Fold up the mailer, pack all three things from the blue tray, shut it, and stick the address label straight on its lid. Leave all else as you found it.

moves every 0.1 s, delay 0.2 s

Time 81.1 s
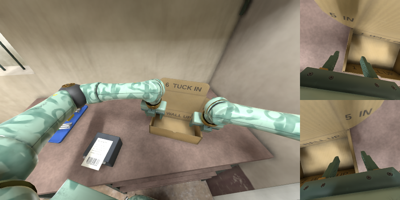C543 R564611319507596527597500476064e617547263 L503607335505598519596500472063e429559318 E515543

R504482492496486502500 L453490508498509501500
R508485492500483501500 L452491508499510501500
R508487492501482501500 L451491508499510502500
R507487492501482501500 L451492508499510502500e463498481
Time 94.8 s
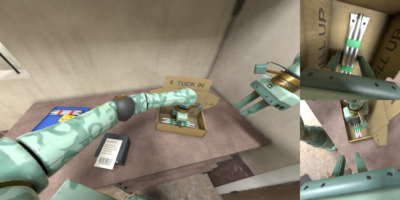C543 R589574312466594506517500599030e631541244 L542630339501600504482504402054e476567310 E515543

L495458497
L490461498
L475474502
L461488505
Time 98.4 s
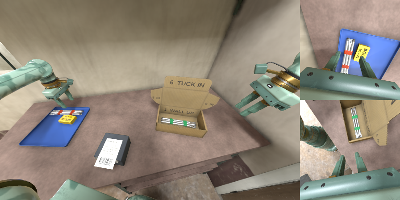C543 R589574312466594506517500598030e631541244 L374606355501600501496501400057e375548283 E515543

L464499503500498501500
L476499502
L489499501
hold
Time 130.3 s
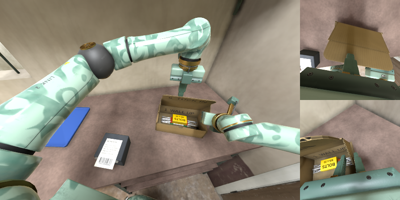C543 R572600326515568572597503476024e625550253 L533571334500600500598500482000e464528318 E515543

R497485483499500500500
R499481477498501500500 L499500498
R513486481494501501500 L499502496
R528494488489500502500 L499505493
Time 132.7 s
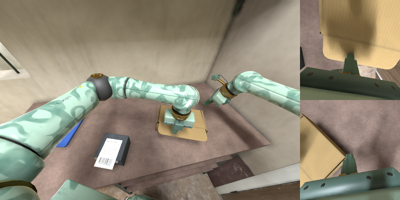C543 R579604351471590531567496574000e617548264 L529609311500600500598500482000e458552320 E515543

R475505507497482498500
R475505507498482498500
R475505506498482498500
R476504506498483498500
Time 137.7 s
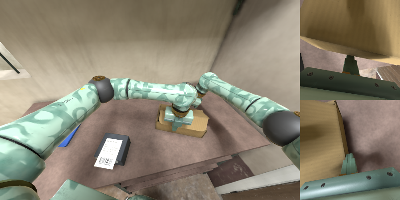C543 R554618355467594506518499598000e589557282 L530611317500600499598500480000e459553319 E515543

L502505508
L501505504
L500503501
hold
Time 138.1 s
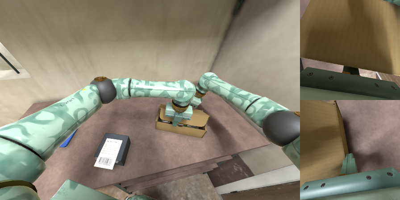C543 R554618355467594506517500598000e589557282 L531612323500600499598500480000e460554319 E515543

hold
R505488499500501501500e507491499
R511475498500502501500
R514466491500503500500
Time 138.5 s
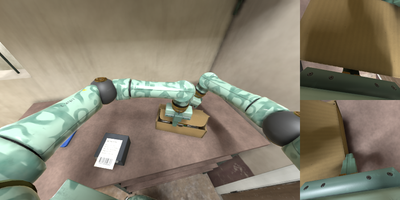C543 R554618355467594506518500598000e589557282 L532612324500600499598500480000e460555319 E515543

R513467481
R510468471
R508472465
R505484468
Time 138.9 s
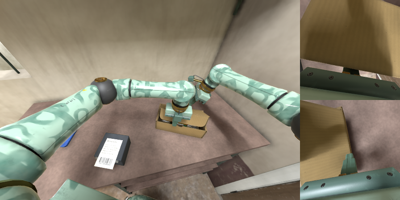C543 R559604349467594508521499598000e599550279 L532612324500600500598500480000e460555319 E515543

R502497475499500501500
R499506483
R498511489e506502494
R498510493 L499498498
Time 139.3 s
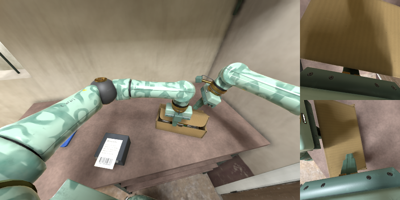C543 R561599337467594508521499598000e612546270 L532612324500600500598500480000e460555319 E515543

R499507495 L497493496500501500500
R499505497 L494487488
R500504498 L489483479
R499508497 L478481479
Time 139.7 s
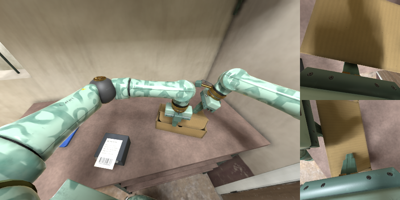C543 R560602334466594508521500598000e613547268 L531611322500600500598500479000e460554319 E515543

R499512495 L467480484e470487506
R499514496 L463482490500503501500e466488505
R500516497 L464486496502506502500e469489503
R500515498 L472492503505510503500e478493501
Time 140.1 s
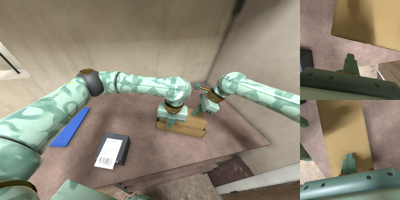C543 R560606333466594508521500598000e614548267 L520603315501600501598500478000e451548321 E515543

R500514499 L479497508507513503510
R500511499 L483499510508516504507
R500507500 L484500511509516504500
R501499500 L484500511509516504500
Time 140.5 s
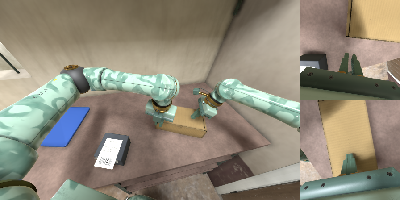C543 R559612332466594507521500598000e614552267 L508599317497599511591507460008e439545322 E515543

R501493500 L483500511509517504505
R500481500 L484500511509516503500
R499472499 L484500511510516503500
R499476499 L484499511510516503500e482510496
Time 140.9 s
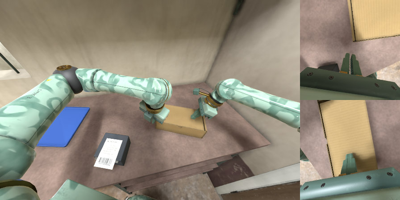C543 R560609332466594507521500598000e614550266 L501600322496597525578519440008e433546321 E515543

R500485500 L484500511509516503505
R500493500 L484500511509516503500
L485500511509516504500
L485500511509516504500
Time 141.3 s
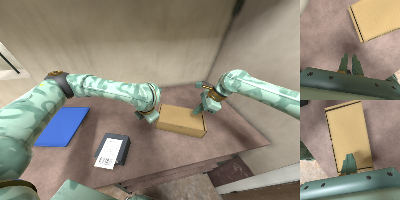C543 R560602332466594508521500598000e615547267 L495600326499593538563530428013e426549320 E515543

L484500511509516503504
L484500511509516503500
L484500511510516503500
L484500511510516503500
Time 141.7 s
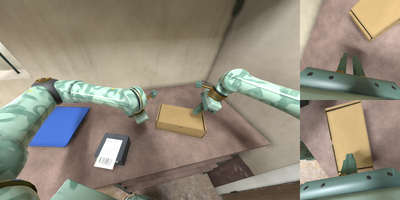C543 R560602332466594507521500598000e615547267 L488600331505587549542543420017e416553316 E515543

L484499511509516503504
L485499511509516503500
L485500511510517503500
L484500512510517503500
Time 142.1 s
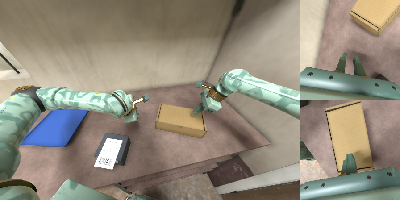C543 R560602332466594507521500598000e615547267 L481600336514580559520556419021e404557309 E515543

L484499511509517503504
L484499511509516503500
L484499511510516503500
L484500511510516503500
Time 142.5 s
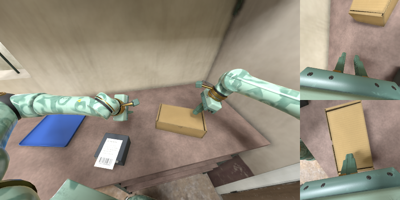C543 R560602332466594507521500598000e615547267 L474600341525572564497567426025e391556300 E515543

L484500511509516503504
L484500511509517503500
L485499510509516502500
L489499507507512502500
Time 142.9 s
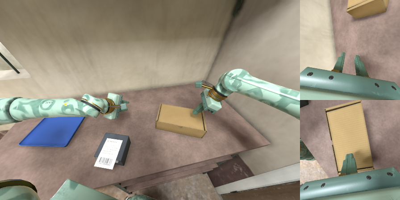C543 R560602332466594507521500598000e615547267 L467600346537565566476576439029e380553289 E515543

L493499505504508501500
L496500503502504501500
hold
hold
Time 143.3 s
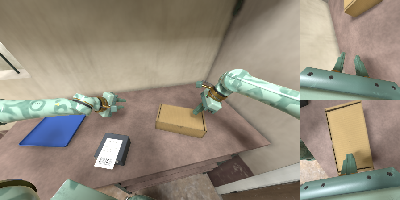C543 R560602332466594507521500598000e615547267 L463600350546560565465580451029e375549282 E515543

hold
B499499502
B495495507
B488489515
B482482523
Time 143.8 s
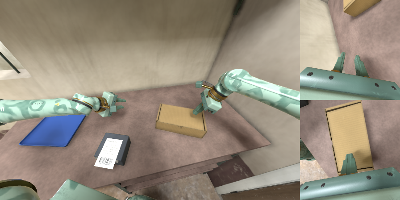C543 R560602332466594507521500598000e615547266 L463600349546561565464580451029e375549282 E515543

L501497497 B477477529
B473472535
B469468541
B467465546
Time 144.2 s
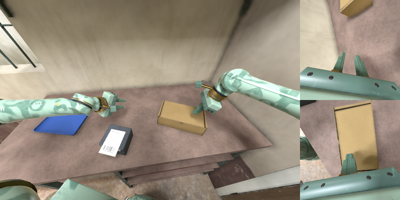C543 R560602332466594507521500598000e615547267 L463600349546561565464580451029e375549286 E515543

B464463548
B463461550
B463460550
B463461550
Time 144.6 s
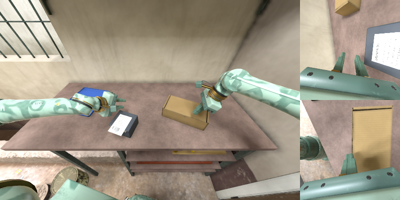C543 R560602332466594507521500598000e615547267 L463600350546560565464580451029e375549282 E516543

B464463548
R500499500 B467466544
B470469539
B474474534
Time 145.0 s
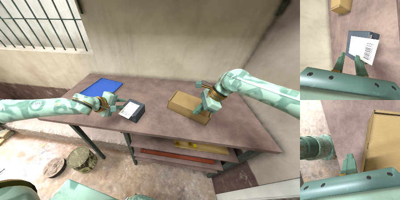C543 R560601332466594507521500598000e615547267 L463600350546560565464580451029e375549283 E516543

B479479528
B485484521
B490490513
hold
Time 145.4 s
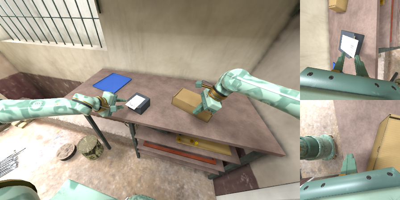C543 R560601332466594508521500598000e615547267 L463600350546560565464580451029e375549285 E515543

hold
hold
hold
hold
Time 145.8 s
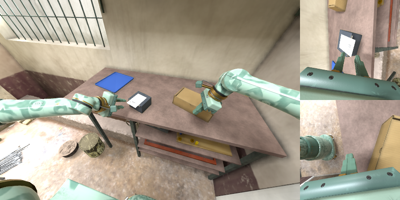C543 R560601332466594507521500598000e615547267 L463600349546561565464580451029e375549282 E515543

L503511502
L507523507500499500500
L510526511
L512524513500499499500
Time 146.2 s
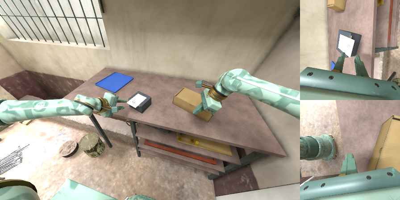C543 R560601332466594507521500598000e615547267 L464603351546561565465580451029e376550283 E515543

L513515515
L513507517
L512500516
L510497514500500501495
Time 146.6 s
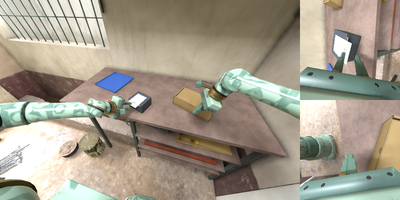C543 R560601332466594507521500598000e615547267 L469612357546560565466580451029e382557290 E515543

L507494509
L504492504500500500495
L503494504501500499500
L503498504501500500495
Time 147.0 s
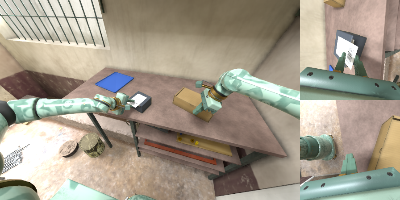C543 R560601332466594508521500598000e615547267 L472611362545561565465579450020e386558295 E515543

hold
L501500502500500500495
hold
L499499499501500499497
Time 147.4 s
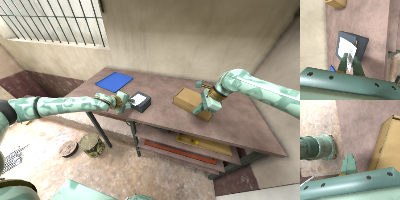C543 R560602332466594507521500598000e615547266 L473609363546561565465580450010e386558295 E515543

hold
L500500499500500500497
hold
hold
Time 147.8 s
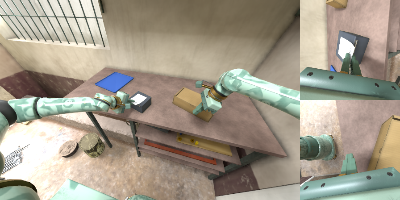C543 R560602332466594507521500598000e615547266 L473609363546560566466580451000e386558295 E515543

hold
hold
hold
hold
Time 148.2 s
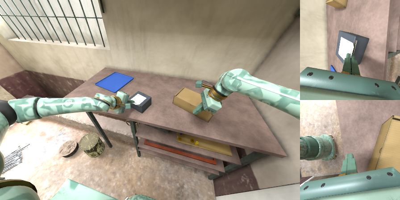C543 R560601332466594507521500598000e615547267 L473609363546560566466580451000e386558295 E515543

hold
L500492500
L501485501
L501480501
